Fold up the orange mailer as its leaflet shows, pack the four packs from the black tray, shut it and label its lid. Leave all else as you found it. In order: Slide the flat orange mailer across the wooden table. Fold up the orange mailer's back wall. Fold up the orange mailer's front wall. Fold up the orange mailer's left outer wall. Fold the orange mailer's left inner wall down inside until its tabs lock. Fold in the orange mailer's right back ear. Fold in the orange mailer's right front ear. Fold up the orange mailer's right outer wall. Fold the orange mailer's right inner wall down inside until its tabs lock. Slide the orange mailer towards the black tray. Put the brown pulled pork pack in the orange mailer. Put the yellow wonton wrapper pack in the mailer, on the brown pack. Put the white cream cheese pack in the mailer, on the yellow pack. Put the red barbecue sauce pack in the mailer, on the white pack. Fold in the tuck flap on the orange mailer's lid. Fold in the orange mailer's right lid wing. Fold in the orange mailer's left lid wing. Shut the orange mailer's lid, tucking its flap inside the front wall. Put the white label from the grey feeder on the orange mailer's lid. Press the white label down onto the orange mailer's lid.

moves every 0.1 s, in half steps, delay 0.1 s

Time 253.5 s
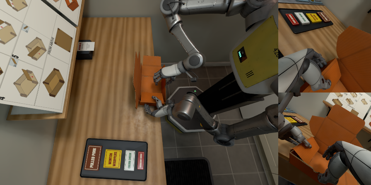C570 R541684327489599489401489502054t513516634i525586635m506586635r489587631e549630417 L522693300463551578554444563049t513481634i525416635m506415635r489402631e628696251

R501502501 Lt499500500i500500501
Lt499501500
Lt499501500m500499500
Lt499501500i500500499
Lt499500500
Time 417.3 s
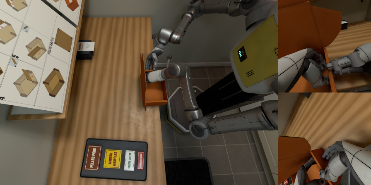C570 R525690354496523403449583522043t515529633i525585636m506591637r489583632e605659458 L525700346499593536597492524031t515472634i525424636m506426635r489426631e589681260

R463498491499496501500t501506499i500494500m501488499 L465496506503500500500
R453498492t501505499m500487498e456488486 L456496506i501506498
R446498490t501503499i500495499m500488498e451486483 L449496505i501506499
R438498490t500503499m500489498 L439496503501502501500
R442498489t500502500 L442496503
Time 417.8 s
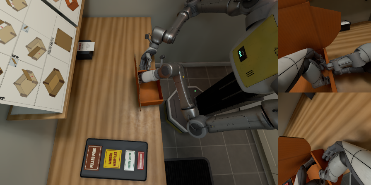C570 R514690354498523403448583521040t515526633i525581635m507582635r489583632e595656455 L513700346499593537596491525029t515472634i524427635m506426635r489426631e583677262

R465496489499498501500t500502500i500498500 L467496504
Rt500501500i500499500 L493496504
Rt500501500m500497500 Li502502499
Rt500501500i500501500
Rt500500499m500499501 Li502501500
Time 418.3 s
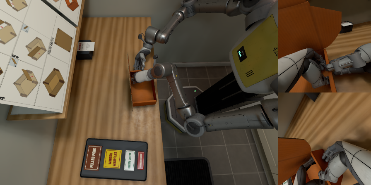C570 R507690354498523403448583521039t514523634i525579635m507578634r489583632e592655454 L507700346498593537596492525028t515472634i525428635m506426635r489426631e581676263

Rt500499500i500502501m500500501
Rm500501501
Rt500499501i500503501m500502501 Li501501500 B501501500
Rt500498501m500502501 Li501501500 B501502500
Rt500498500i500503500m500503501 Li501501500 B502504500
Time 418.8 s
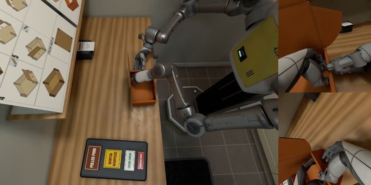C570 R507690354498523403448583521042t514522634i525580635m507579635r489583632e592655453 L507700346498593536596492526029t515472634i525427635m506426635r489426631e580676263

Rt500498500i500503500 B503505500
Rm500503501 B503506500
Rm500503501 Li501501500 B504507500
Rm500504501 B505508500
Lt500501500 B505509500
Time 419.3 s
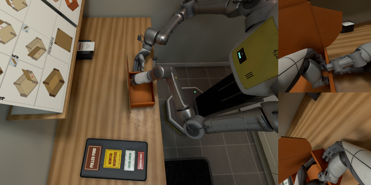C570 R505690350498523403448583521046t513519634i525583635m507581635r489583632e590655450 L505700343498593536596492525029t515472634i525426636m506426635r489426631e579676259

B505510500
B505510499
Rm499504502 B505509499
B505508500
B504508500
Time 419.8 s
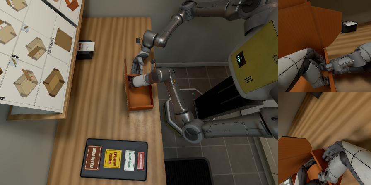C570 R503690346497523403448583521047t513519634i525583635m506582635r489583632e587655445 L503700338498593537596492525030t515472634i525426636m506426635r489426631e576676254

Ri500500501 L503496506i502502499 B504508500
B504507500
Ri500499500m500503501 Li501503499 B503506500
R503500492497498500500m501502501 B502504500
B502503500
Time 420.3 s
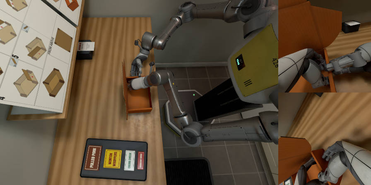C570 R501690342497523403448583521048t513519634i525583636m506584636r489583632e586655442 L501700334498593537596492525030t515472634i525426635m506426635r489426631e575676251

Ri500499500
Ri500498500m501501501
B500501500
Li501503500 B501503500
B503505500
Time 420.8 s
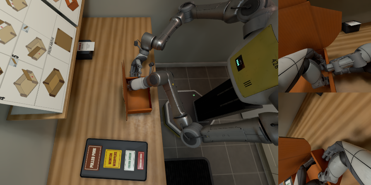C570 R501690342498523403448583520047t513519634i525582636m507583636r489583632e586655441 L500700334498593537596492525030t515472634i525426635m506426635r489426631e574676250

B503506500
Rm500501501 B504507499
B504507499
Rm500501500 Lt500499500 B505508500
B505509500
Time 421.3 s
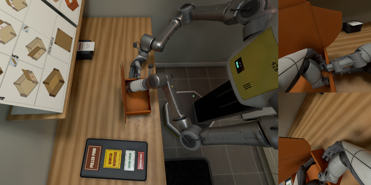C570 R499690338498523403448583521047t513519634i525582636m506583636r489583632e584655437 L499700330498593537596492525030t515473634i525427635m506426635r489426631e572676246

Ri500498499m500501500 B505509500
Rm500500501 B505509500
Rm500500501 B505509500
B505509499
Lt500501500 B504508500
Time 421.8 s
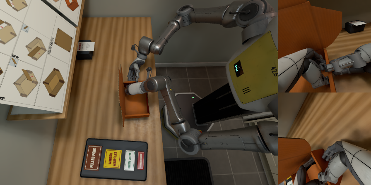C570 R496691333498523403448583521047t513519634i525582635m506582635r489583632e581655433 L496700326498593537596492525029t515472634i525427635m506426635r489426631e570676242

Li501501500 B504507500
Ri500499501 B503506500
B503505500
B502504500
Li501501500
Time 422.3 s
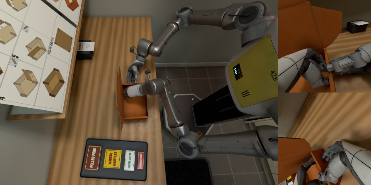C570 R495690330497523403448583521047t513519634i525582636m506583636r489583632e580655430 L494700322498593537596492525029t515472634i525427635m506426635r489426631e568676239

hold
R504496490 B501501500
B501502500
B502504500
B503505500
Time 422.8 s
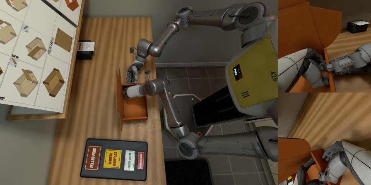C570 R494690329497523403448583521047t513519634i525582636m506583636r489583632e580655428 L494700322498593537596492525029t515472634i525427636m506426635r489426631e568676238

Rm501500500 B504506500
B504507500
Rm500499500 B504509499
Ri500499499m500499500 Li501500499 B505509499
B505509500
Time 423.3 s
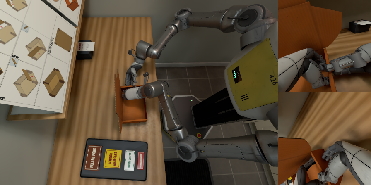C570 R492690326497523403448583521047t513519634i525582636m507583635r489583632e578655425 L492700318498593537597492525030t515472634i525427635m506426635r489426631e565676234

Li501500500 B505509500
B505509500
B505509500
B504508500
B504508500
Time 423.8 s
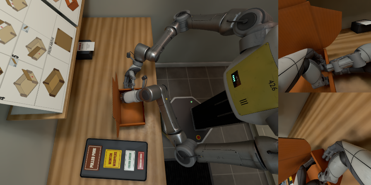C570 R490690321497523403448583521047t513519634i525582635m507582635r489583632e575655420 L490700313498593537597492525030t515472634i525427635m506426635r489426631e563676229

Ri500499501 B504506500
Rm499499501 Lt500499500 B503505500
B502504500
Li502500501
Ri500499500
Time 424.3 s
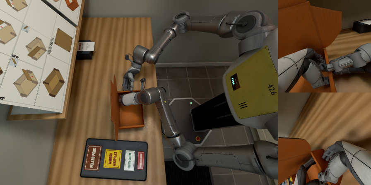C570 R488690318497523403448583521047t513519634i525582636m506583636r489583632e574655417 L488700310498593537597492525029t515472634i525427635m506426635r489426631e562676227

B501502500
B502504500
Lt500501500 B503505499
hold
Rm500498500
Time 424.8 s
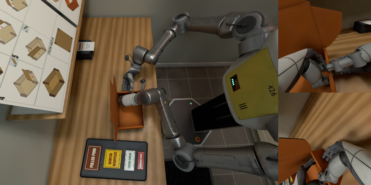C570 R488690316497523403448583521047t513519634i524582636m506583636r489583632e573655416 L487700309498593537597492525029t515472634i525427636m506426635r489426631e561676225

hold
Li501499500
hold
hold
R501498499500500500500 L501498496500500500500
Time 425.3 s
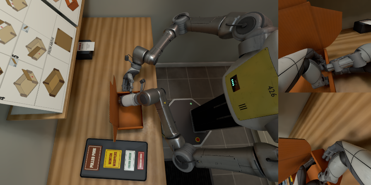C570 R488690317497523403448583521047t513519634i524582636m506583636r489583632e573655416 L487700309498593537597492525029t515472634i525427636m506426635r489426631e561676225

R501494504 L505496485e493492481
R503488511 L508494470e494490467
R505468520m500501500 L511478448492498500500e491488464
R511454526i500501500 L513458430482494498500i499500499e481478463
R511460520 L513438421473494498500e464460460
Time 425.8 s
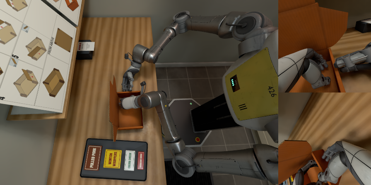C570 R488686320497523403448583521046t513519634i525581636m506581636r489583632e575651420 L489697301498594533596493526030t515472634i526426636m506426635r489426631e559673217

R505478509 L513430418469498497500t500501500i499499500m500499500r500499500e458452462
L510432418469500497500e462454467
L506438419470502498500t500502500i500498500m500498500r500497500e470458465
R503498497 L507458415474508502500t500502500i500498500m500498500e487468446
L509478411481516507500e509476422
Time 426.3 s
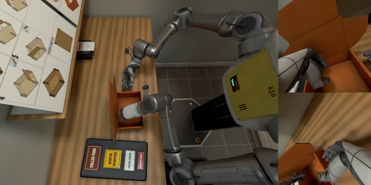C570 R489683322497523403448583521047t513519634i525582636m506582636r489583632e575649421 L491681279498600508596500528033t515474634i525425635m506425635r489424631e552663206

L510490401486528508500t499503500i500496500m500497500r500497500e529476394
L509492394486540508500t500502500i500498500m500498500r500499500e542466376
L508492393487550510500t499504500i500496500m500496500r500496500e555454364
L506494394489558508500t500502500i500499500m500499500r500499500
L505494398489562508500t499504500i500496500m500496500r500496500
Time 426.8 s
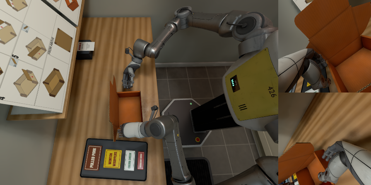C570 R489682322497523403448583521047t513519634i525582636m506582636r489583632e575649421 L493679253490599496599510495041t514478634i525420635m506420635r489420631e564653173

L505496407491562508500t500501500i500499500m500499500r500499500
L505498412493564507500t499504500i500496500m500496500r500496500
L506496417491564505500t500501500i500499500m500499500r500499500
L504496424491564505500t499504500i500496500m500496500r500496500
L503496431493562507500t500501500i500499500m500499500r500499500
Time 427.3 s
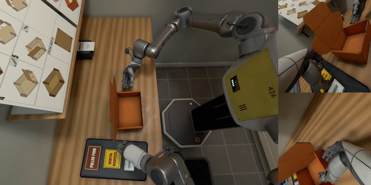C570 R489682322497523403448583521047t513519634i525582636m506582636r489583632e575649421 L493679230481598494579512440048t513481634i525417635m506417635r489416631e581630148

L501496443493556507500t499504500i500496500m500496500r500496500
L499496456493548507500t500501500i500499500m500499500r500499500
L493498473494542506500t499504500i500496500m500496500r500496500
L486500486494538506500t500501500i500499500m500499500r500499500
L470502495494536506500t499504500i500496500m500496500r500496500
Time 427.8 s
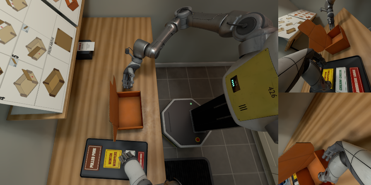C570 R489682322497523403448583521047t513519634i525582636m506582636r489583632e575649421 L492679218473596498543510410057t513486634i525412635m506412635r489412631e582611144

L458504499494534506500t500501500i500499500m500499500r500499500
L443508502494534506500t499504500i500496500m500496500r500496500e436500534
L433510506493534507500t500502500i500499500m500499500r500499500e430518542
L423510507493534507500t499504500i500496500m500496500r500496500e425532552
L419512508493530504500t500502500i500499500m500499500r500498500
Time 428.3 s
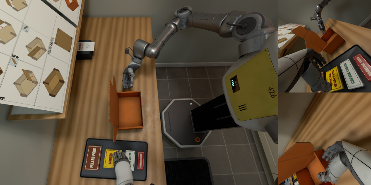C570 R489682322497523403448583521047t513519634i525582636m506582636r489583632e575649421 L478681218468595502512507401064t512489634i525409635m506409635r489409631e567613152

L415512510496524504500t499504500i500496500m500496500r500495500
L414516508496520504500t500502500i500498500m500498500r500498500
L415518507496514504500t499505500i500495500m500495500r500496500
L416518505496508501500t499507499i500493500m500493500r500493500
L416522505t499509499i500491500m500491500r500491500
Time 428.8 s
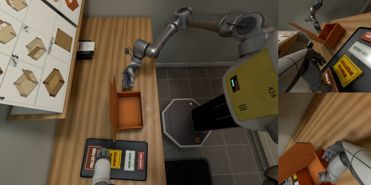C570 R489682322497523403448583521047t513519634i525582636m506582636r489583632e575649421 L455686220466594507492504400075t511495634i525403635m507403635r489403631e547621172

L424526504
L453518503
L484506501497498503500
hold
hold
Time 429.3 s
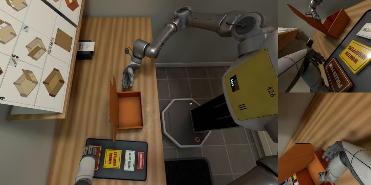C570 R489683322497523403448583521047t513519634i525582636m506582636r489583632e575649421 L441690221466594506492504400090t510502633i525396635m507396635r489395631e538624187

hold
hold
R501498501
hold
hold
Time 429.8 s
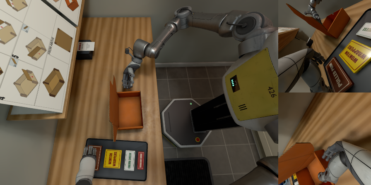C570 R489682322497523403448583521047t513519634i525582636m506582636r489583632e575649422 L441690221466594506492503400090t510502633i525396635m507396635r489395631e538624187

R503498500
hold
hold
Lt500502500i500498499m500499500
Lt498510499i500487495m500492498r500497499
Lt497522494i500474487m500483493r500486494
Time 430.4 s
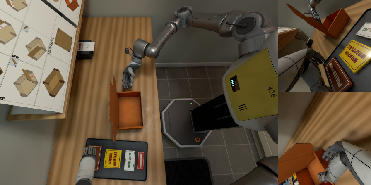C570 R489682322497523403448583521047t513519634i525582636m506582636r489583632e575649422 L441690221466594506492503400098t509506633i525391634m507393635r488394631e538624187

Lt497528486i500469480m500475486r500474487
Lt497525484i500480485m500471480r500469481
Li500488489r500480486
hold
Lt500503496r500495495
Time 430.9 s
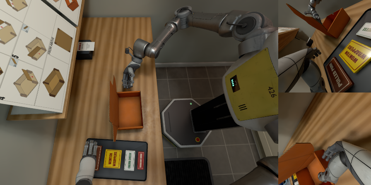C570 R489682322497523403448583521047t513519634i525582636m506582636r489583632e575649422 L441690221466594506492503400104t506538616i525359612m507358613r488360611e538624187

Lm500499499r500497497
hold
L504502501t500499501i500503504m500503504r500505505
L504508507t500496502i500505505m500505505
L504516510t500496503i500504505m500505505r500505505
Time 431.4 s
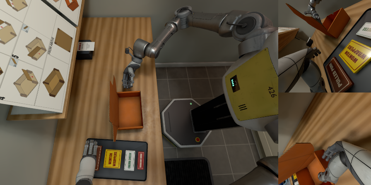C570 R489682322497523403448583521047t513519634i525582636m506582636r489583632e575649422 L441691222466594506492503400104t506538616i525361615m507360616r488361613e538624188

L503522509t501494504i500505505m500505505r500505505
L504526507499500499500t500495505i500505504m500505504r500505504
L506530506t500496506i500506505m500506505r500505504
L504532501t500497503i500503502m500502501e488512534
L504536501t499492503i500506503m500503501e487510538
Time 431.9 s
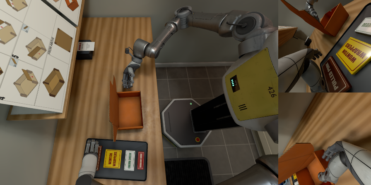C570 R489682322497523403448583521047t513519634i525582636m506582636r489583632e575649422 L441699223466594505492503400104t506530623i525368622m507368622r489368619e537628193

L503534500t500499501i500501501m500501501
L504528501t499497502i500501501m500501501
L506516500t499493504i500503502m500502501
Lt500502499i500499500m499500500
L507498499t499505497m500499500
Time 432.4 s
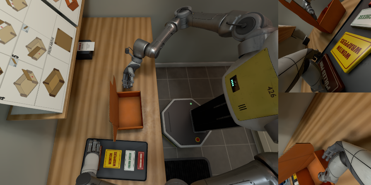C570 R489682322497523403448583521047t513519634i525582636m506582636r489583632e575649422 L441706223466594505492503400104t507524627i525372624m506370623r489369619e535630198

Li500500501m500500501r500501501
Li500505504m500504504r500505504
Li500509506m500508506r500508506
Li500510507m500510507r500510507
Li500510507m500511507r500510507
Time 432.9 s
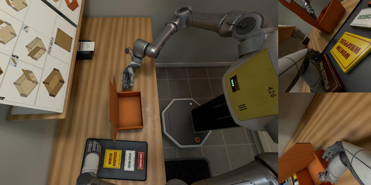C570 R489682322497523403448583521047t513519634i525582636m506582636r489583632e575649422 L441706223466594505492503400104t507528625i525377629m506377629r489377625e535630198

Li500507504m500510506r500510506
Li500503500m500505503r500505503
Lt500498501i500507502m500500499r500505501
Lt500493503i500510504m500501499r500504501
L504500499t499492503r500501501
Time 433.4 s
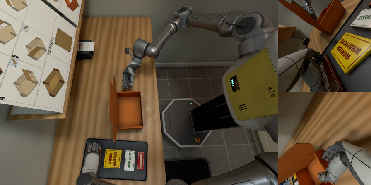C570 R489682322497523403448583521047t513519634i525582636m506582636r489583632e575649422 L441705223466594506492503400104t507526626i524382632m506385634r489387631e535630198

Lt499495502r500502501
Lt499496501
Lt499497501m500502500
Lt499497501
Lt499497502
L504498499t499496502
L504492499t499496502r500501500
L504476499t499496502
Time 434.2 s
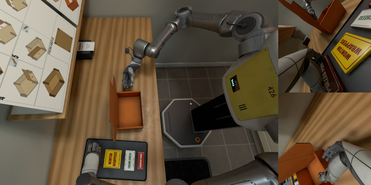C570 R489682322497523403448583521047t513519634i525582636m506582636r489583632e575649422 L441705223466594506492503400104t507524627i524383633m506386633r489387631e535629197

L504462499t499496501r500501500
L506468500t499495502r500501500
Lt500487502i500504501m500504502
L506496500t500487502i500504501
Lt500496502i501497499m500498500r500498500
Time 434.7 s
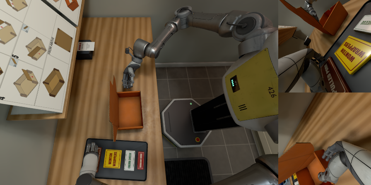C570 R489682322497523403448583521047t513519634i525582636m506582636r489583632e575649422 L441700223466594505492502400104t508513631i524392636m506389635r489389631e536628193

Lt500501502m500498500
Lt500501501
L506496500t500501499i500495498m500497499r500496498
L506490500t499506497i500493497m500493497r500494496
L506486500t500501499i500498499m500498499r500499499
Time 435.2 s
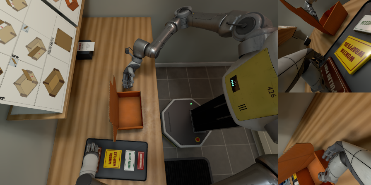C570 R489682322497523403448583521047t513519634i525582636m506582636r489583632e575649422 L441700223466594505492503400104t509512632i525386634m506386634r489385630e537627192

L504484501t500502498i500497498m500497498r500497499
L504484501t500501499r500498499
L503484500t499506497i500494497m500494497r500494496
L504484499t500503499i500497499m500497499r500497498
L506484500t499505498i500495497m500495497r500495497
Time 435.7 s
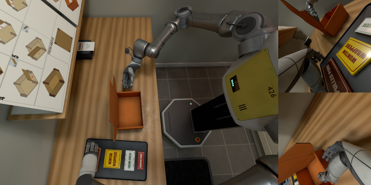C570 R489682322497523403448583521047t513519634i525582636m506582636r489583632e575649422 L441696223466594505492502400104t508518629i525380630m506379631r489379626e537626190

L506484500t500502499i500498499m500499499r500499499
L504486499t499505498i500496497m500496497r500496497
L503486500t499508497i500494495m500494495r500493495
Lt499508497i500493494m500493494r500493495
hold
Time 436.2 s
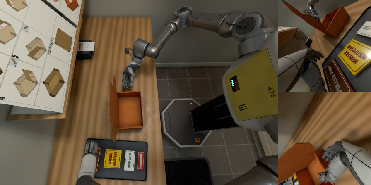C570 R489682322497523403448583521047t513519634i525582636m506582636r489583632e575649422 L441693223466594505492502400104t507526626i525373626m506372626r488371621e538625189

hold
Lm500499500
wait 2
R504498499 L506496500
R504496499
L506496500
